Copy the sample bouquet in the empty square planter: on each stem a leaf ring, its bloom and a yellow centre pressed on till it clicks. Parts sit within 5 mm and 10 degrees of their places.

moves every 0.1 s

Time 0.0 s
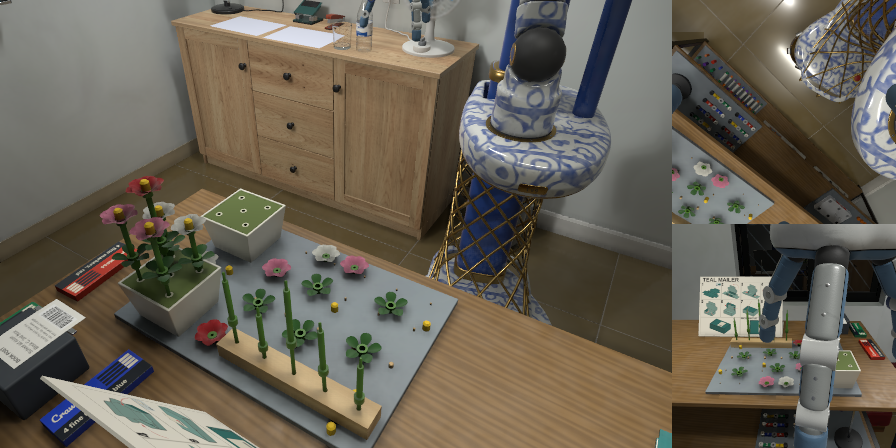C537 R534571521501600500596499472142t500418647i571541647m429541647e605512559

hold
B503499498
B509497493
B518495486
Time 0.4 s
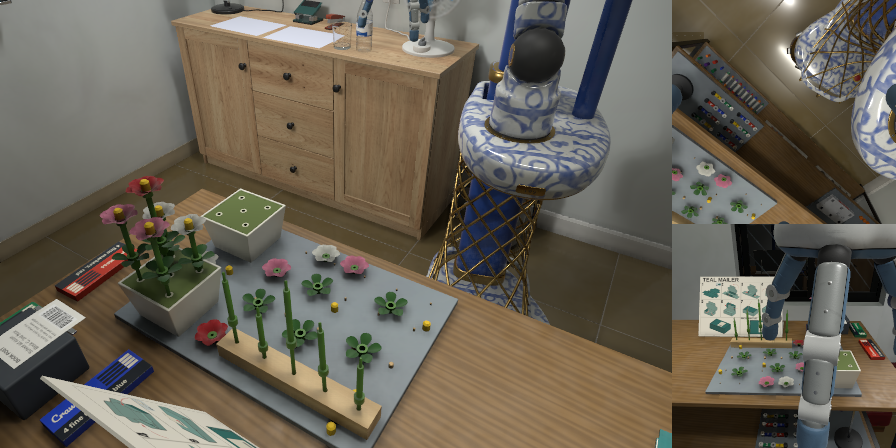C537 R532571520501600499595499470142t500418647i571541647m429541647e604512557

B526492480
B533489474
B539487469
B543486466
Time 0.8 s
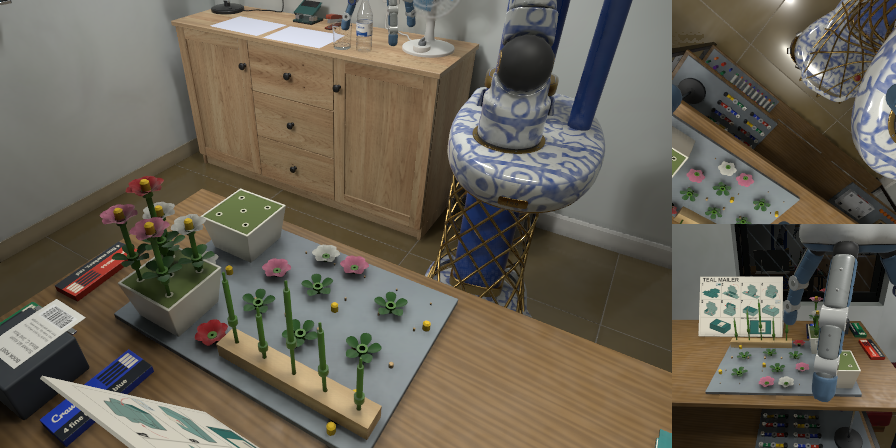C537 R522571513501600499593499462142t500418647i571541647m429541647e598512546

B547485463
B548484463
B547485464
B543486466
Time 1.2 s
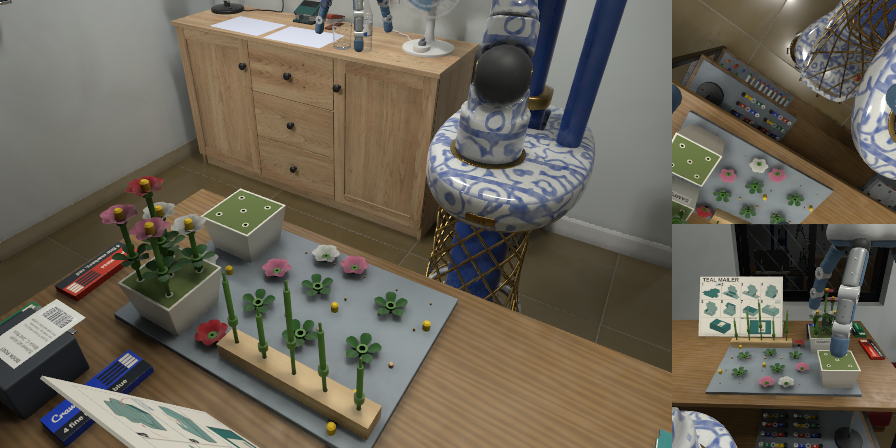C537 R507571505501600499588499452142t500418647i571541647m429541647e587512529

B539487469
B533489474
B526492480
B518495486
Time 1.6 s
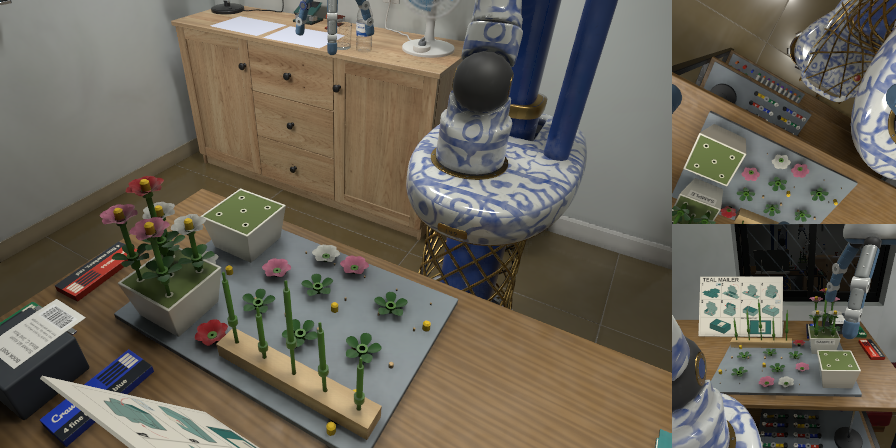C537 R498571502501600499584499446142t500418647i571541647m429541647e577512519

B509498493
hold
hold
R501503488500502500500t500504500i497498500m503498500
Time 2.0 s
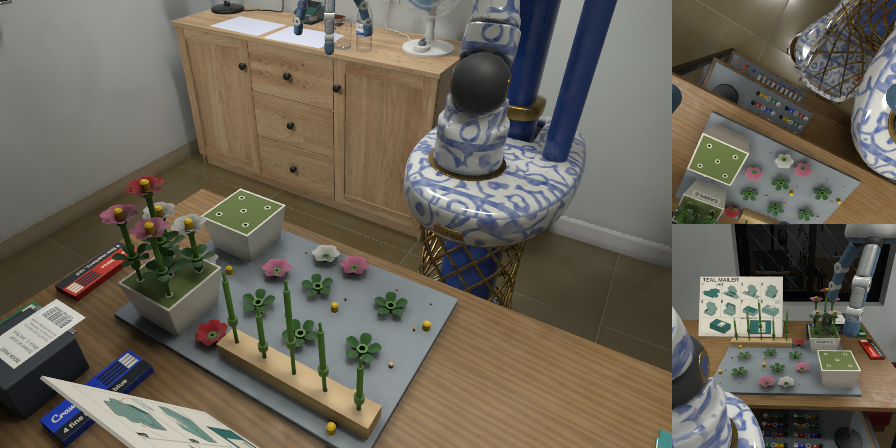C537 R497571501501600499584499445142t500418647i571541647m429541647e576512517

R501506474500503500500t500509500i492495500m508495500
R502509462500505500500t500512500i490494500m510494500
R503511454500506500500t500510500i491495500m509495500
R503512449499507500500t500507500i491495500m509495500
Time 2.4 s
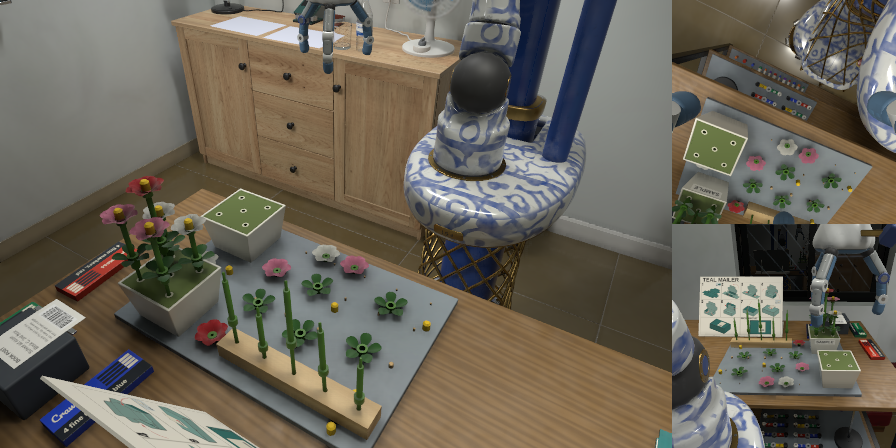C537 R498575486501600500579500439123t500430647i560535647m440535647e574509511

R503512448499507500500t500505500i491495500m509495500
R504512449499507500500t500505500i491495500m509495500
R504512449499507500500t500506500i491495500m509495500
R503512449499507500500t500507500i491495500m509495500
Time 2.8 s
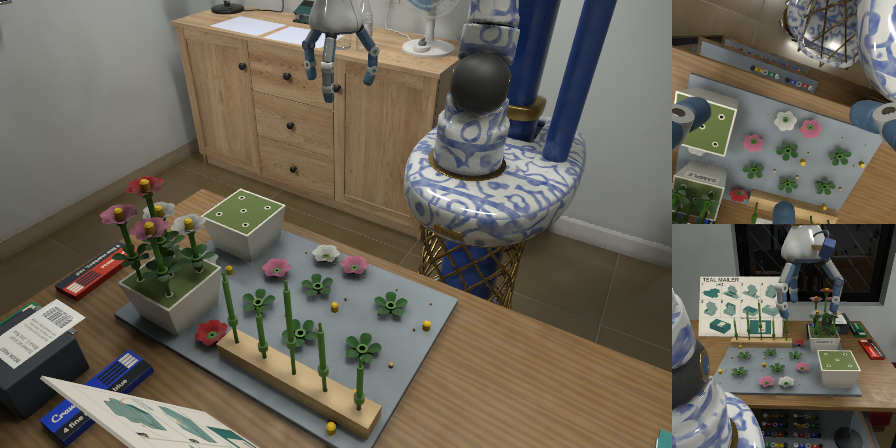C537 R499581461501600501571500430099t500439647i548528647m452528647e570505501

R503512449499507501500t500508500i491495500m509495500
R503512449498507501500t500508500i490494500m510494500
R504512449498507500500t500508500i490494500m510494500
R503512449499506500500t500508500i490494500m510494500
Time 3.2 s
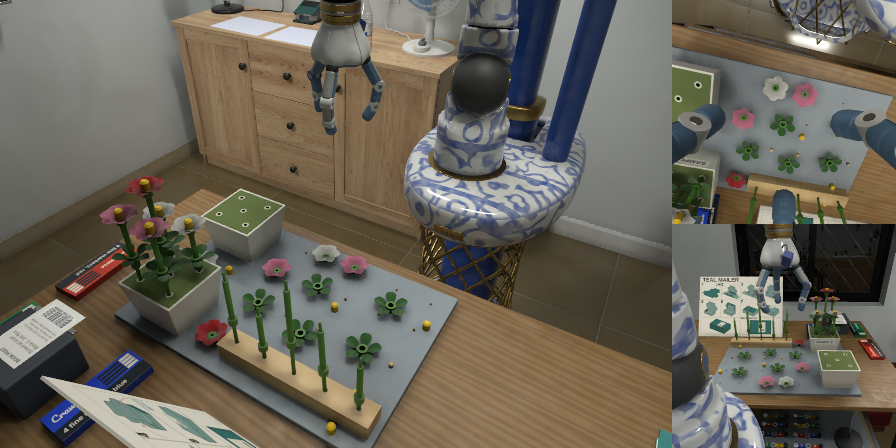C537 R501586438501600501563500423075t500449647i537521647m463521647e564503487

R503512449499506500500t500508500i489494500m511494500
R504511449498507500500t500511500i489494500m511494500
R504511449498507500500t500512499i489494499m511493499
R503512448499507500500t500513499i495497499m505497499
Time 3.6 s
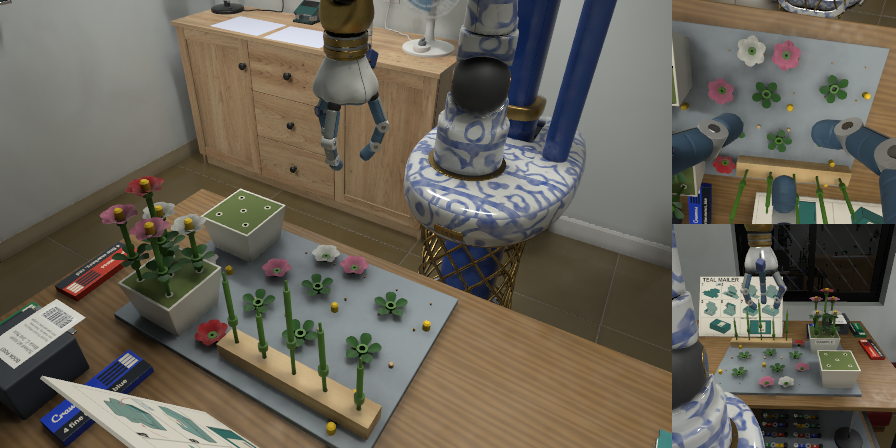C537 R502592416501600501555500417047t500462647i525514647m475514647e560503469

R503512448499507500500t500513500i495497500m505497500
R503512449499507501500t500512500
R503512450499507501500t500502500i495497499m505497499
R503512449498507500500t500509497i485491494m515492494
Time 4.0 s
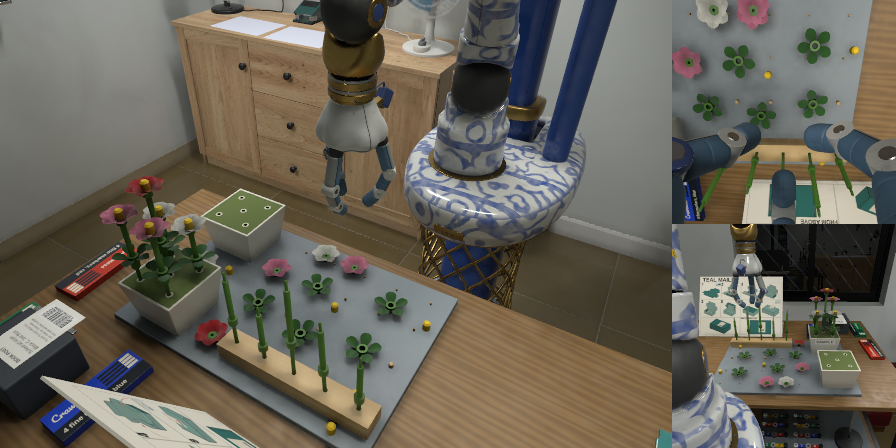C537 R504597394501600501546501411033t500473646i520512646m480511646e556507451

R503512449498507500500t500502499i498499499m502499499
R503512449499507500500t500508498i494496497m507496497
R504512448499507500500t500499502i507504503m493504503
R503512449499507501500e498525462
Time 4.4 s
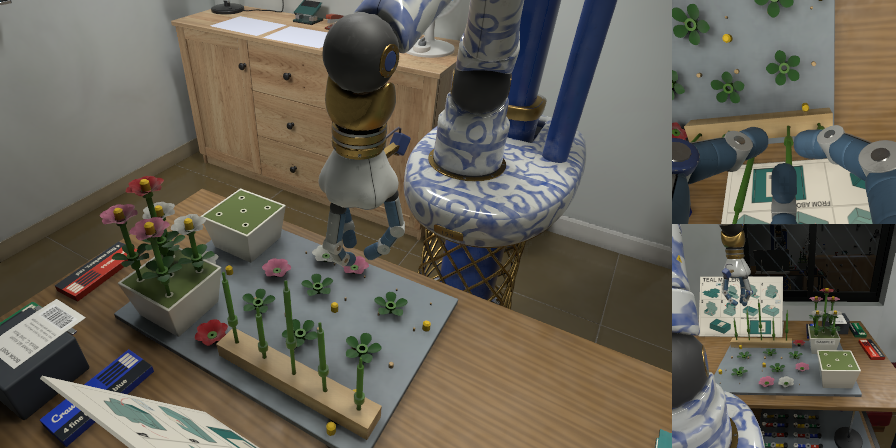C537 R505603371501600501536501407023t500478646i516509645m484509645e554516433

R503511449499507501500e498528462
R503511449498507501500e495531464
R503512452498506500500
R502509462499505500500
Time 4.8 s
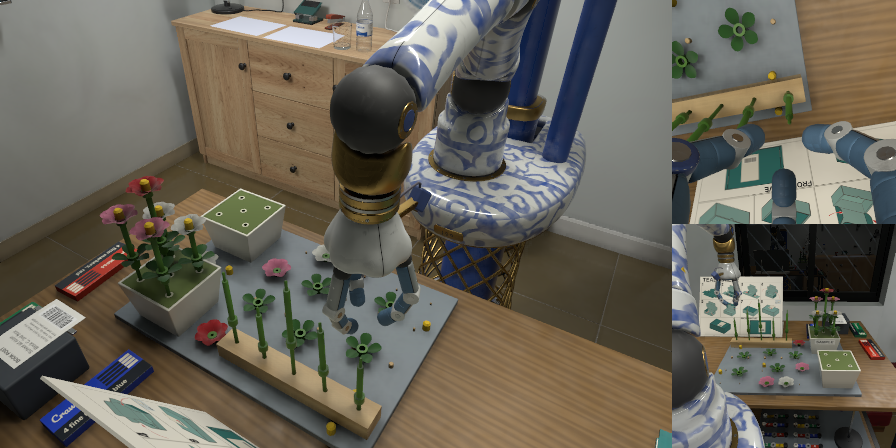C537 R506608350501600501526501404031t500476647i520511647m480512647e551530417

R501506472499504500500
R500503486
R500500496
hold
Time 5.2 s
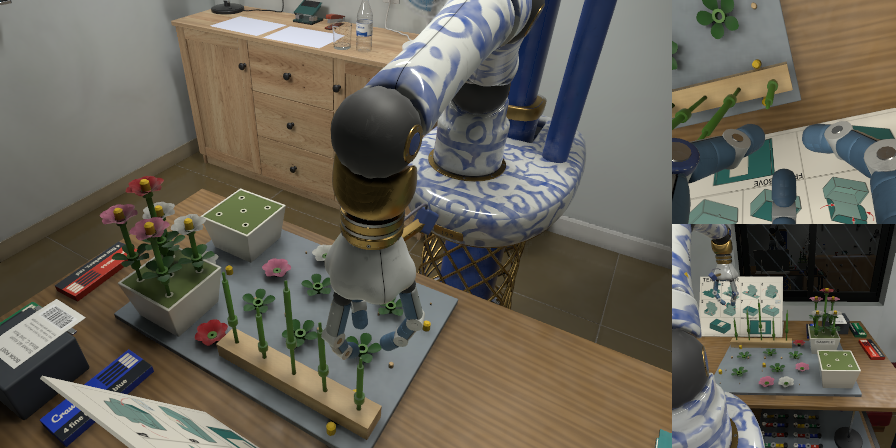C537 R506609345501600501524500403031t500476647i520511647m480512647e549537412

hold
R500500500
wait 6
R499499500
hold
hold
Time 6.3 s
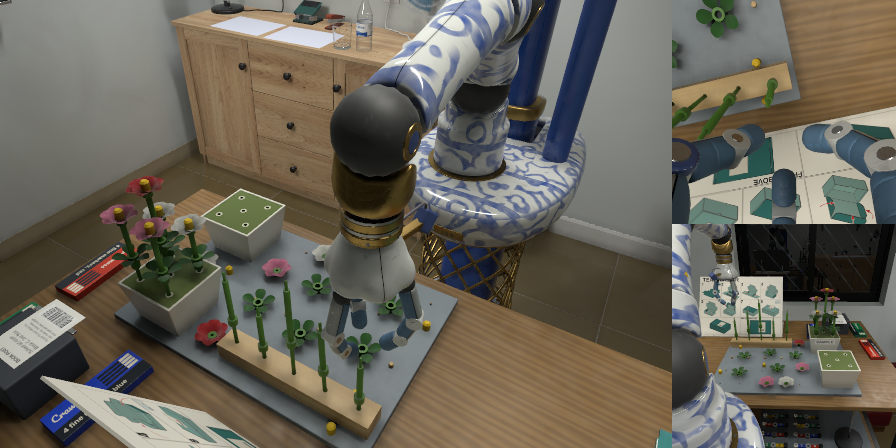C537 R506609344501600500524500403031t500476647i520511647m480512647e549537412

hold
R499508504t500502499i499499499m501499499
R499517507t500506498i493496497m507496497
R499523510t500503500i498499500m502499500
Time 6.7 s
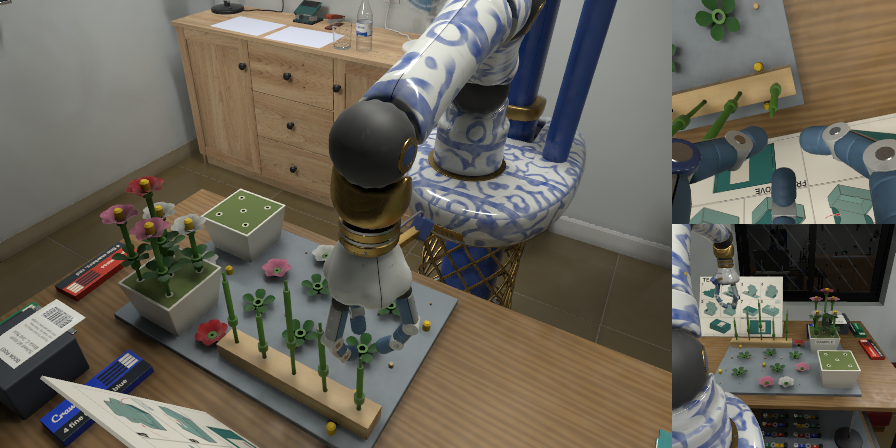C537 R506614346501600500524500403023t500480646i517510645m483510645e550536413

R499526511t500503499i496498499m504498499
R499526508t500508496i490494495m510494495
R500524504t500501500i499499500m501499500
R500521502t500504499i496498498m504498498
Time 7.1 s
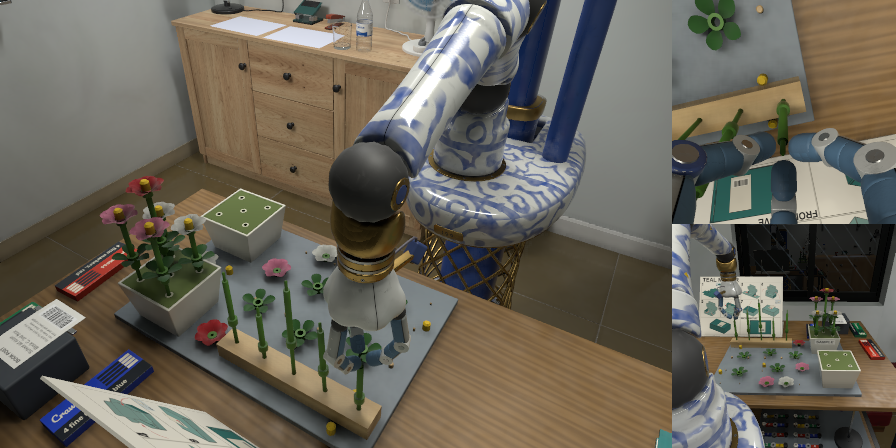C537 R506625349501600500524500403013t500484644i512507644m488507644e550536413

R500517501t500495503i506504504m494504504
R500509500i505503503m495503503
hold
hold
Rt500503500i498499500m502499500
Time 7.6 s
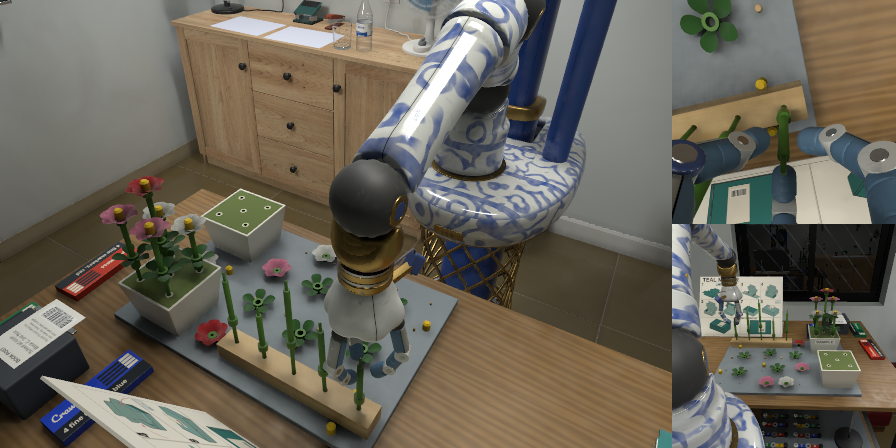C537 R506629350500600500524500403023t500480647i517510647m483510647e550538412

R500500500t500505500i496498500m504497500
Rt500505500i496497500
Rt500505500i496497500m504497500
Rt500505500i495497500m505498500
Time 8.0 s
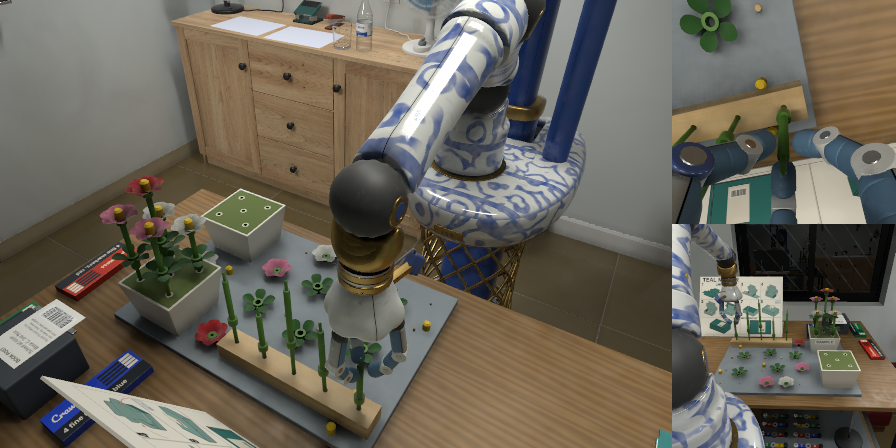C537 R506629350500600500524500403013t500486647i513507647m487507647e550538412

Rt500503499i495498498m505498498
Rt500510495i487493493m513493493
Rt500501499i498499499m501499499
Rt500503499i495498498m504497498
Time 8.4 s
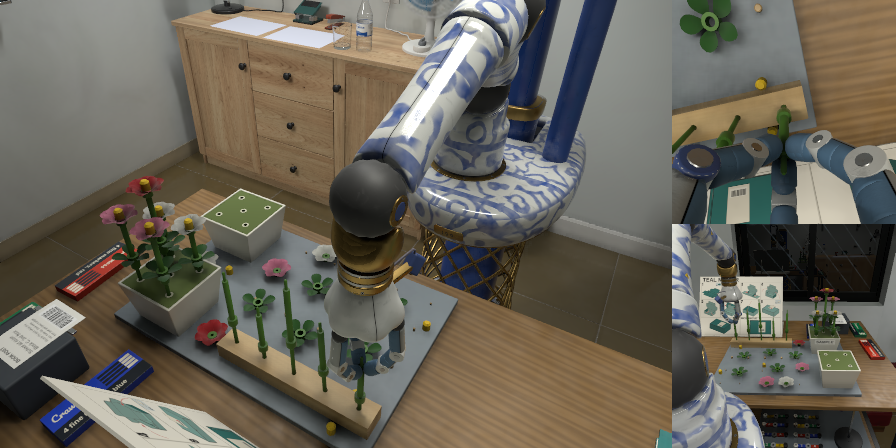C537 R506629350500600500524500403005t500490646i509505646m491505646e550538412

Rt500507497i490495495m509495495
Rt500511495i486492492m514492492
Rt500510495i488493492m513493492
Rt500509495i489493493m512494493
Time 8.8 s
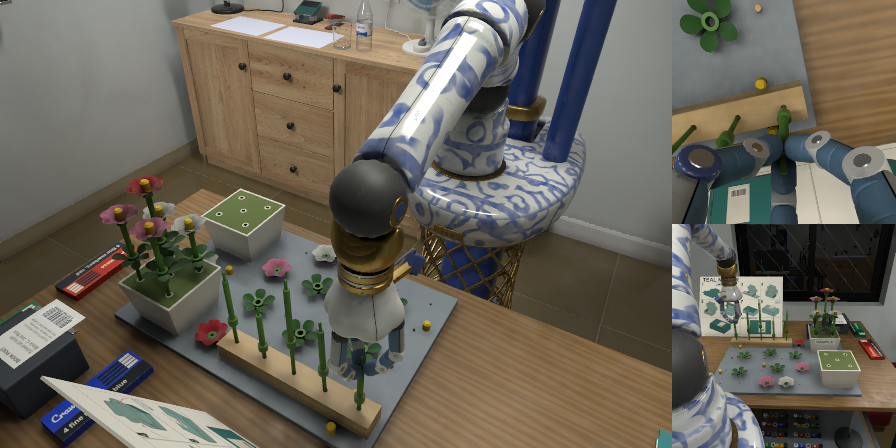C537 R506629350500600500524500403003t500490646i508505646m491505645e550538412

Rt500508496i490494494m511494494
Rt500507497m510495495
R500498500i491495495m509495495
R500487500i492495495
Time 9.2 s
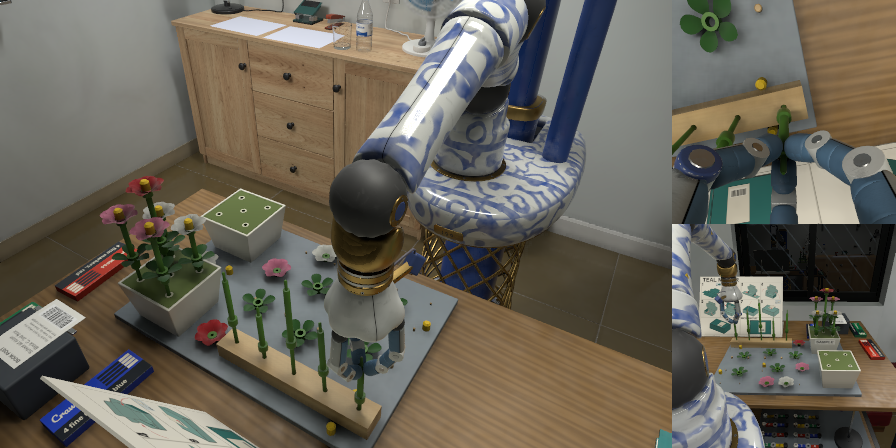C537 R506628349500600500524500403004t500490646i508505646m491505646e550538412

R500474500t500506497i492496496
R500462502t500505497i493496496m507496496
R500455506e506485511
R498456516i494496497m506497497
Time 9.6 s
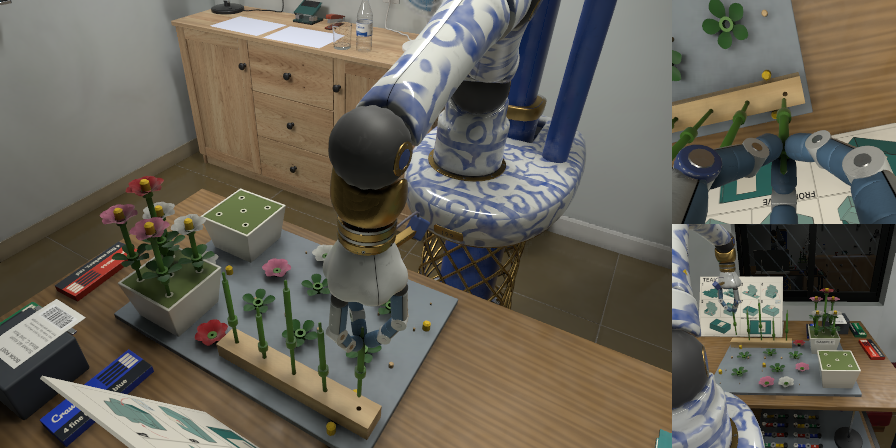C537 R506613351500600500524500403004t500490646i509505646m491505646e551532416

R497462526i494496496
R495474537i493496496m507496496
R495486545m508496496
R494494550t500506497i492496495
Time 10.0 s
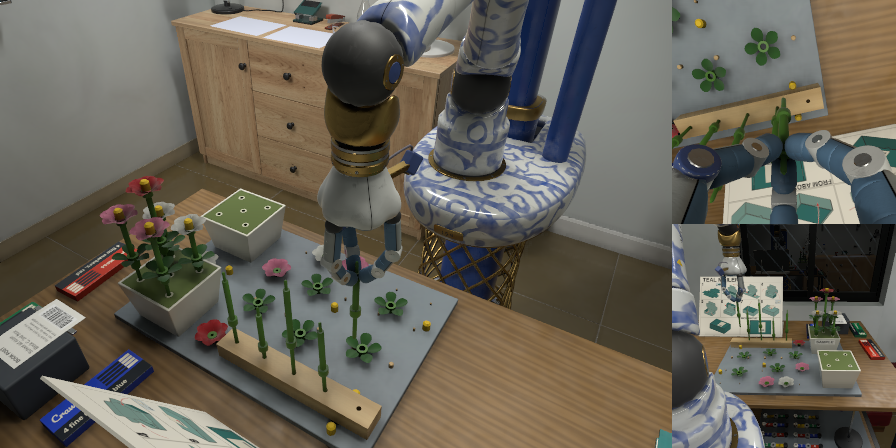C537 R504601366500600499524499403004t500490646i509505646m491505646e554520428

R493498552
R492500553
R491500552m508495495
R488500551m509495495
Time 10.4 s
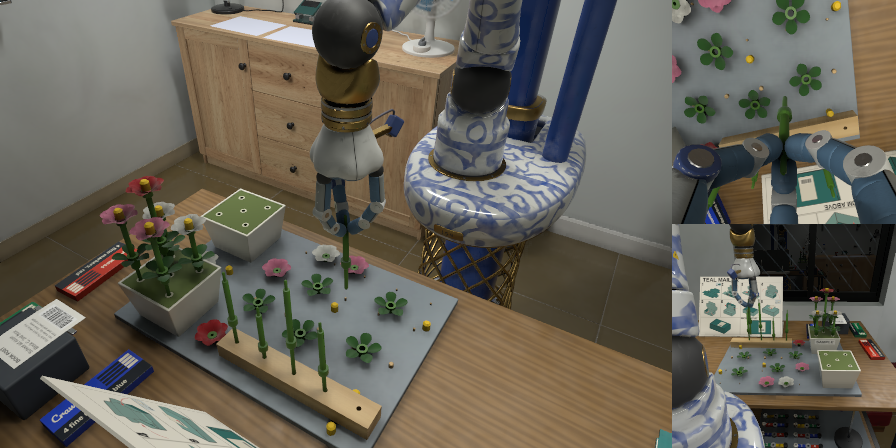C537 R501601389500600499524499403004t500490646i509505645m491505646e555511443

R485500550t500507497
R482500549i491495495
R479500548
R477501547
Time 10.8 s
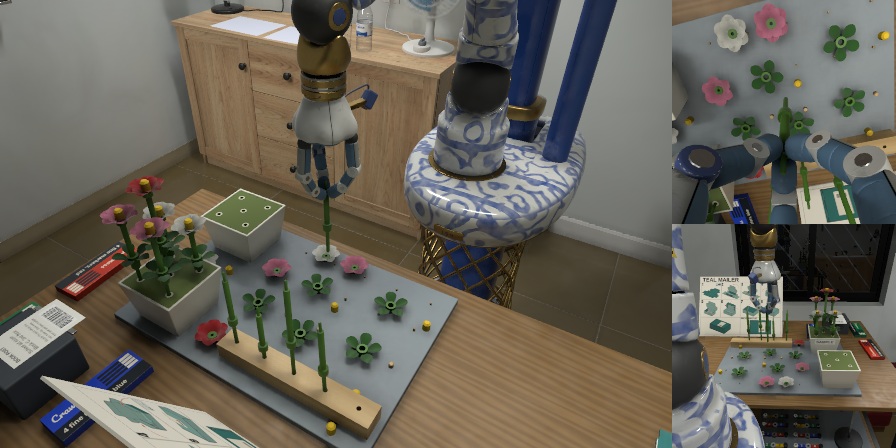C537 R493601411501600499524499403004t500490646i509505646m491505646e554507455

R475501546t500506497i492495496
R472500544
R470500542i493496496m508496496e491502500
R469500542t500505497m507496496e489503496
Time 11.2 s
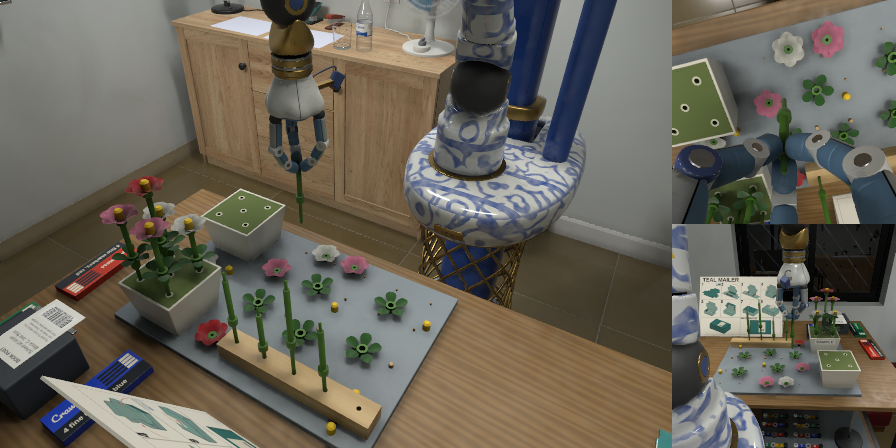C537 R481601431501600499524499403004t500490646i509505646m491505646e551506458

R470500540
R472500536i493496496
R477500530
R483502522t500506497i492496495m508495495
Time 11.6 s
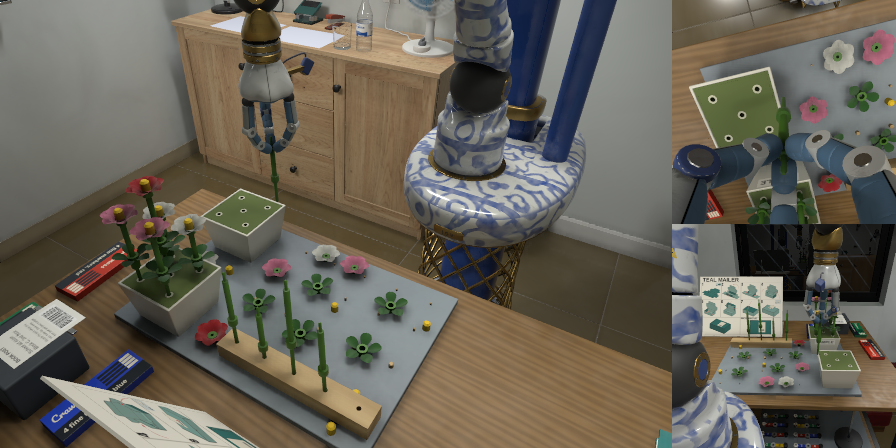C537 R470601445501600499524499403004t500490646i509505646m491505646e544508457

R488505516t500507497i491495495m509495495
R493510509
R497514504
R499510501
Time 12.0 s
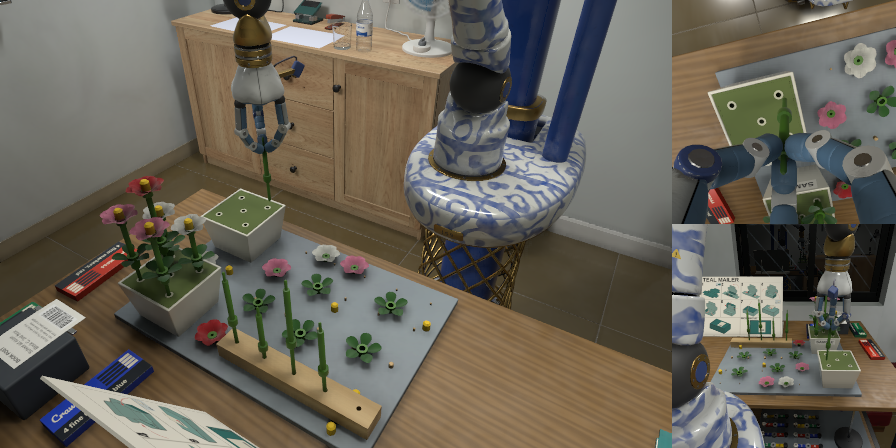C537 R466605451501600500524499403004t500490646i509505646m491505646e540510455

hold
Rt500506497i492496496m508495496
Rm508496496
R500500500i493496496
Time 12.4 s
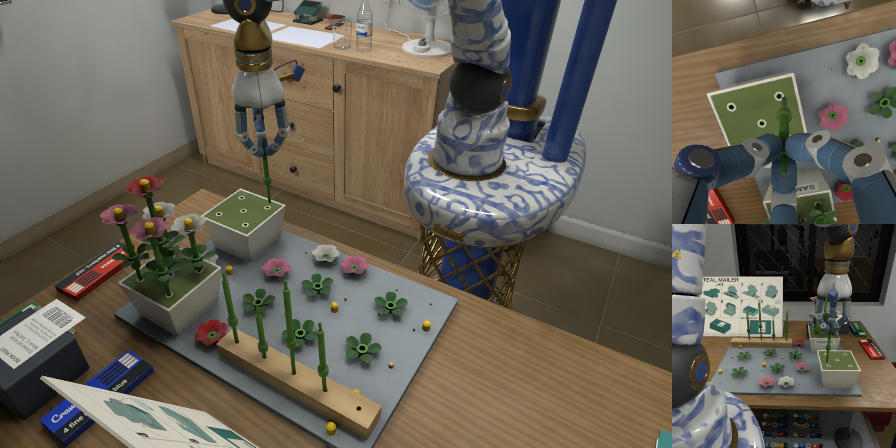C537 R466606451500600500524500403004t500490646i509505646m491505646e540510455

R499502501t500505497m507496496
R498503502501500501500
R498504502
R498505501
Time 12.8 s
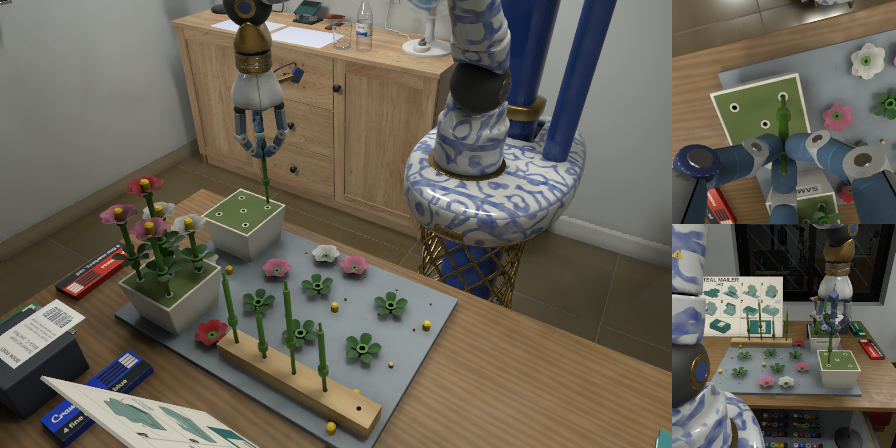C537 R465607452500600501524501403004t500490646i509505646m491505646e539510455

R499505501t500506497i492496495m508495495
R499505501t500507497i491495495m509495495
R500505501
R500505500
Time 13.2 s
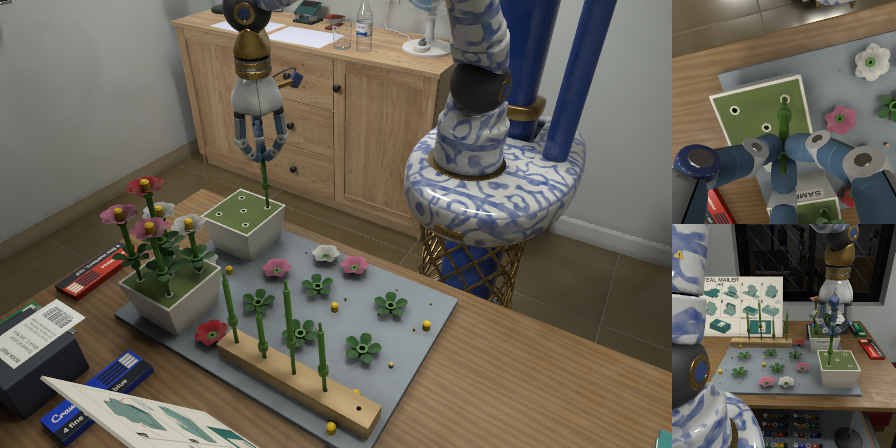C537 R465610452500600501524501403004t500490646i509505646m491505646e538511454

R500505500
R500505500
R500505500t500506497i492496496m508495495
R500505500
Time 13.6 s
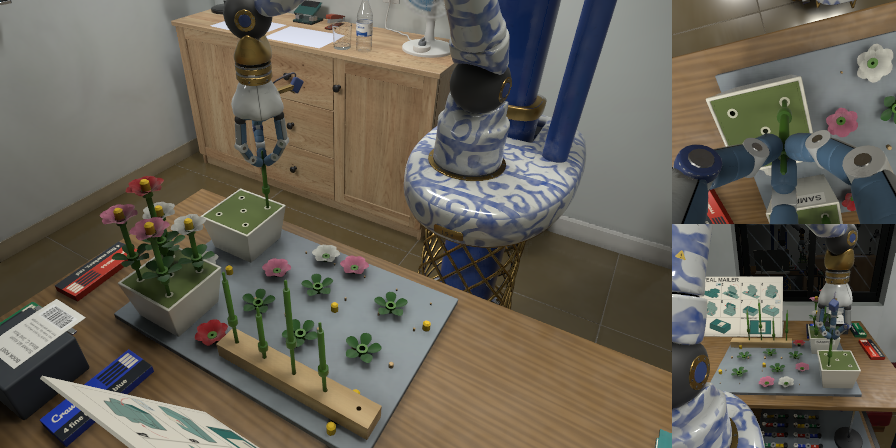C537 R465612452500600501524501403004t500490646i509505646m491505646e537512453

R500506500
R500506500i493496496m507496496
R500505500
R500505500
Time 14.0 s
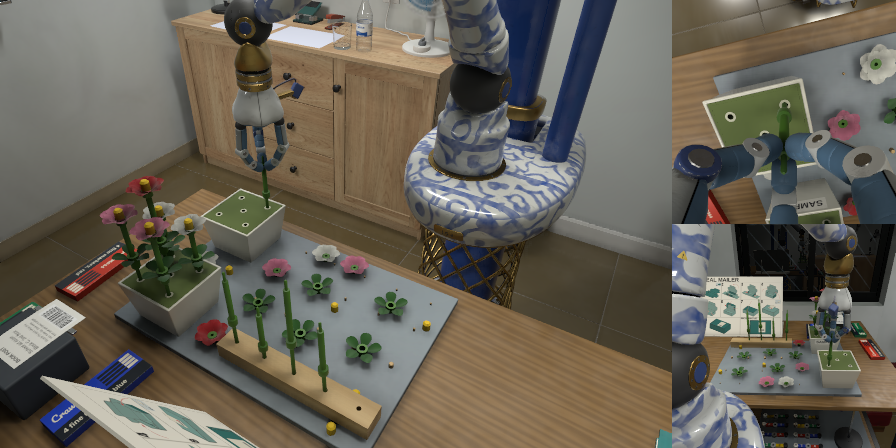C537 R465615452500600501524501403004t500490646i509505646m491505646e536512453

R500505500
R500505500
R500505500
R500505500
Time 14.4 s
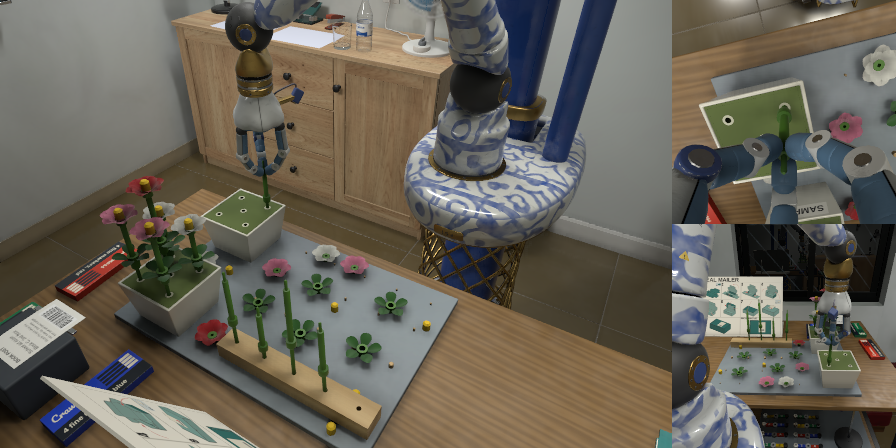C537 R465617452500600501524501403004t500490646i509505646m491505646e535513452

R500505500
R500505500
hold
hold
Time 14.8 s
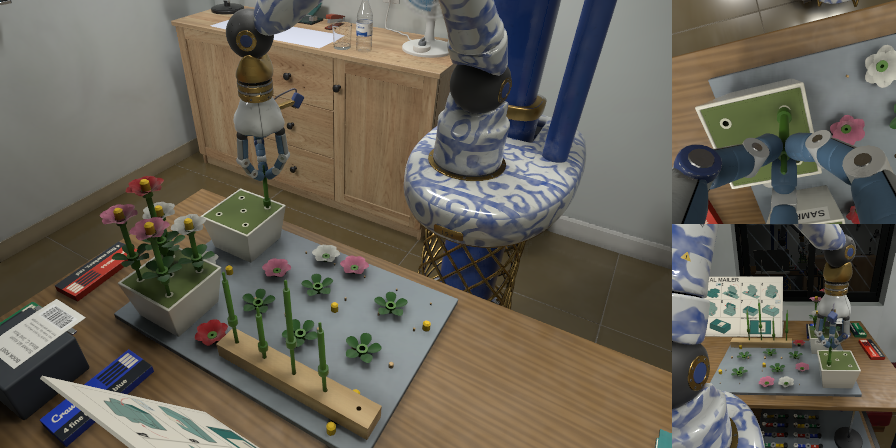C537 R465619452499600501524501403004t500490646i509505646m491505646e534513452

hold
R500500500
Rt500504498i495497497m505497497
Rt500501499i498499499m502499499
R500499500t500499500i501500500m499500500
Rt500499500i501501500m499501500
Rt500498500i502501500m498501500
Rt500498500i502501500m498501500
Rt500494500i505503500m495503500
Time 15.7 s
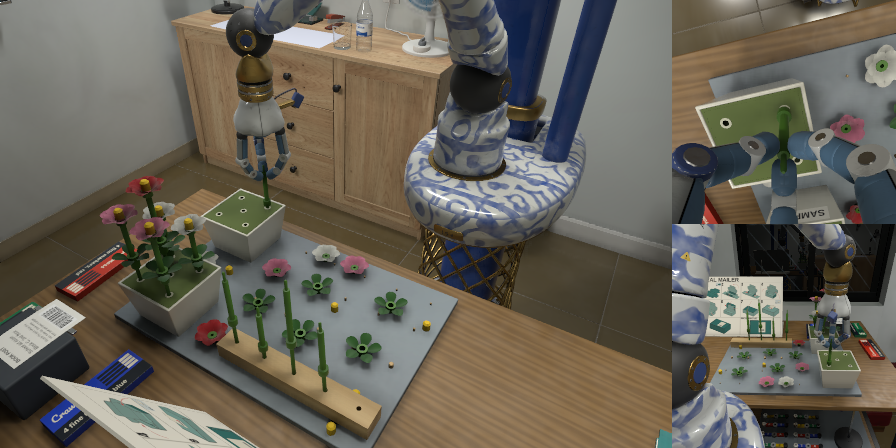C537 R465619452499600501524501403009t500487646i511506646m489506646e534513452

Rt500489500i510506500m490506500
R500497500t500485500i514508500m486508500
R500486501t500482501i516510501m484509501
R500474500t500482501i517510501m483510501
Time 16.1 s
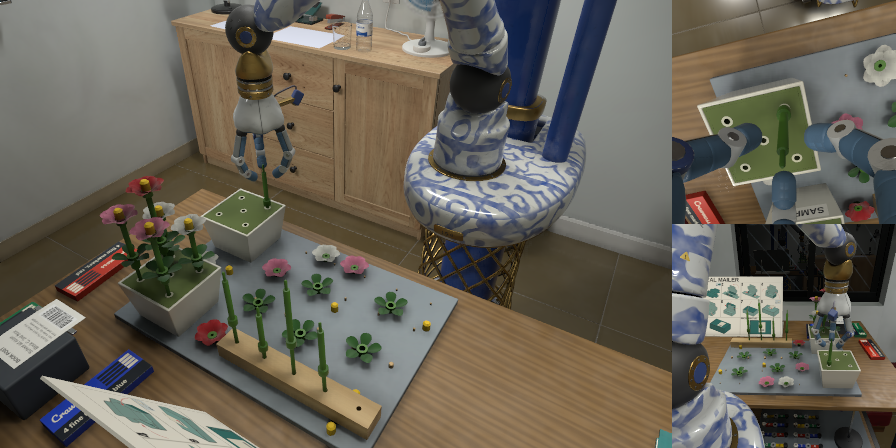C537 R465616452499600501524501403040t500471646i524514646m476514646e535513453

R502467497500499500500t500486500i513508500m487507500
R505467493500498500500
R510483483500496500500
R516503473500494499500e510499494
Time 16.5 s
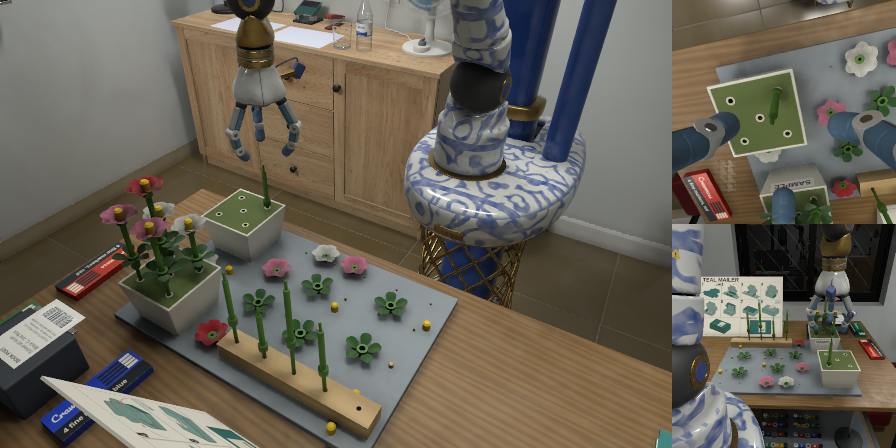C537 R467604448499600500527501404068t500458647i537521646m464521646e542509456

R519519468500493499500
R520528466500493500500
R521532465500492500500
R522533464499492499500
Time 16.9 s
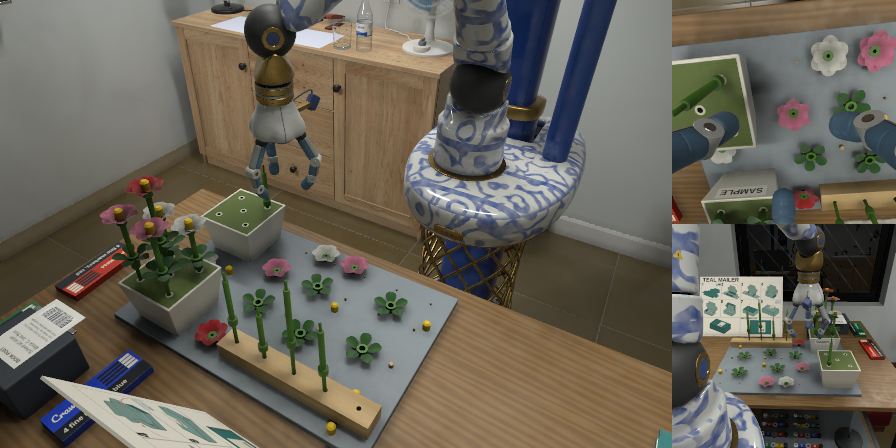C537 R476615433499600501538501408069t500457646i537521646m463521646e543511450

R522532464499492499500
R522532465499492500500
R519530469499493500500
R515527475499494500500
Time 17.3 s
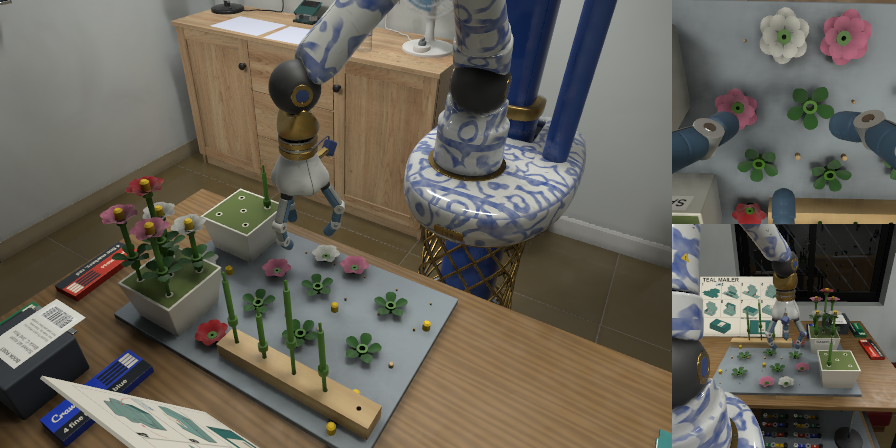C537 R485630418500600501549500413069t500457646i537521646m463521646e542515442

R512528481499496500500
R510531486500497500500e494514480
R505530492e492514483
R501525498e490511489
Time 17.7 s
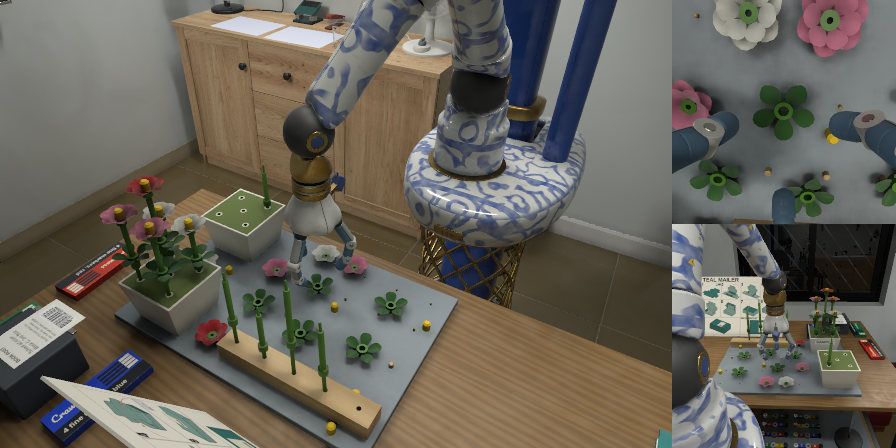C537 R489643412500600501553501415069t500457646i537521646m463521646e539521433

R500514501499500500500e493506495
hold
hold
hold
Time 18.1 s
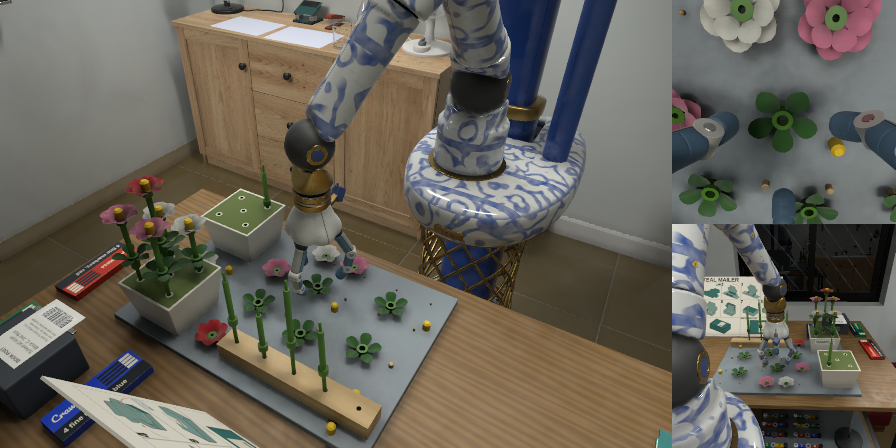C537 R489647412500600500553500415069t500457646i537521646m463521646e538522432

R500504501t500503500i498499500m502499500
R500509501t500505500i496498500m504498500
R500513501t500505500
R500515501t500505500i496498500m504498500
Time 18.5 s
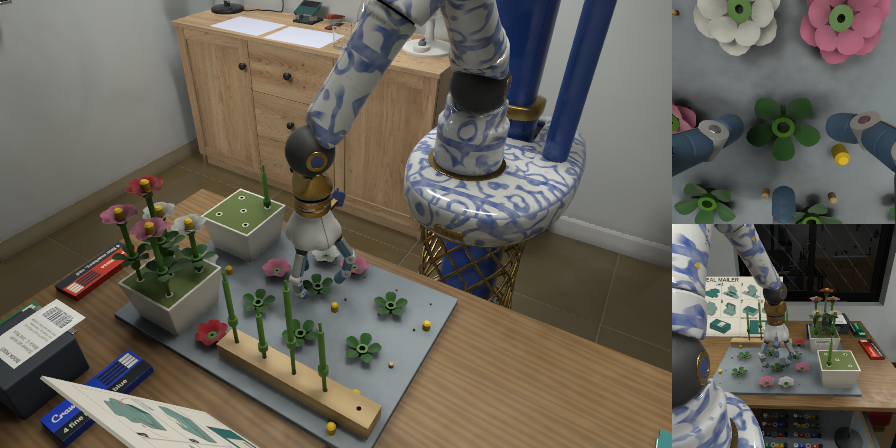C537 R489650412500600500553500415062t500461647i534520646m466520646e536524431

R500512501t500505500i496497500m504498500
R500509501t500505500i496497500m504498500
Rt500505500i496498500m504498500
R500501500t500505500i496498500m504498500
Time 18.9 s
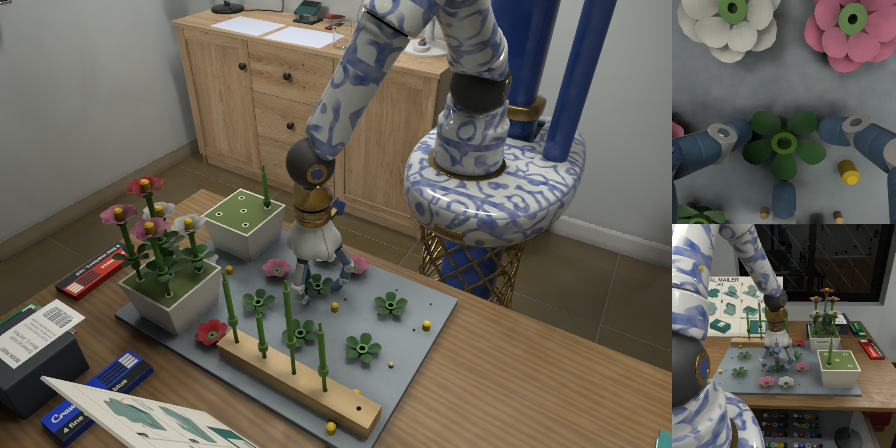C537 R489654413500600500553500415052t500468647i530517646m470517646e534526430

Rt500505500i496498500m504498500
Rt500505500i496498500m504498500
Rt500505500i496498500m504498500
Rt500501500i498499500m501499500
Rt500502499i497497499m503498499
hold
